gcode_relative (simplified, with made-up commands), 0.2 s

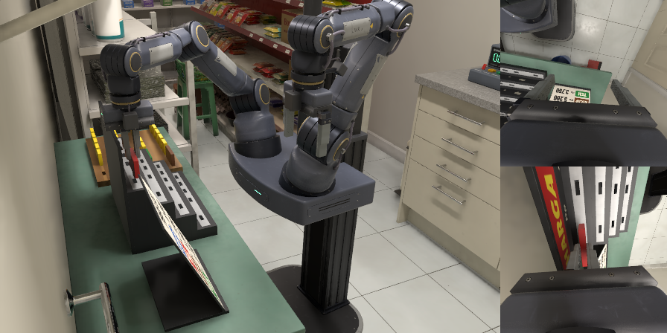R 542 84 256, 0 0 -100, -99 11 0, 11. L 241 361 330, 0 0 -100, 0 100 0, 110. Base. Camera 788 1098 724, -44 -78 -45, -87 49 0

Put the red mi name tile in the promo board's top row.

T1 G91 G1 X-1.2 Y-0.6 Z0.0 A0.0 B0.0 C0.0 S0.0
